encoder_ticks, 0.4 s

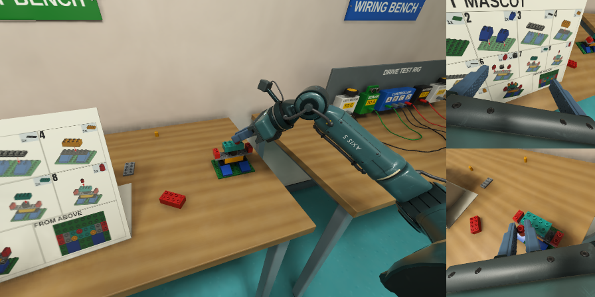R joints 47 53 -27 111 -103 70 -4, 532 -204 145, 56 55 -62, 70 -72 -1, 14. L joints 9 50 44 135 -96 99 2, 372 355 209, 74 -34 -57, -42 -91 -1, 110. Torso joints 249. Base. Camera 112 -27 415, 79 -25 -57, -30 -95 0
2579,2646,1735,3310,880,2840,2003,14,2147,2614,2547,3579,961,3175,2067,110,249,0,0,2048

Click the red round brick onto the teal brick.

2628,2576,1695,3187,858,2834,1936,0,2147,2614,2547,3579,961,3175,2067,110,249,0,0,2048
